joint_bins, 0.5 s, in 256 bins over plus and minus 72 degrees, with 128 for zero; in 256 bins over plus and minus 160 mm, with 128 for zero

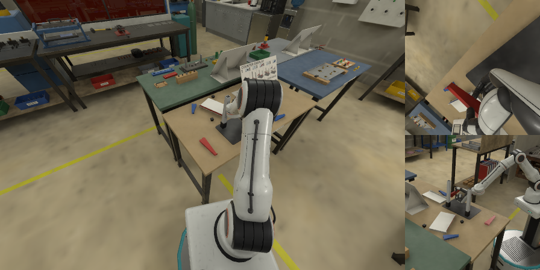R joints 16 39 99 -102 43 -74, 693 -397 114, 51 -86 0, -10 -6 -99, 15, tips 25 40 155, 25 88 157, 9 64 89, -14 61 79, -32 59 72. Torso joints 493. Base. Head -11 49. Camera 19 140 756, 64 -13 -76, -20 -98 0

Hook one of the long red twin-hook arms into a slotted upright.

128 129 127 129 128 127 0 128 128 128 128 128 128 128 128 128 128 128 128 128 128 128 128 128 128 128 128 128
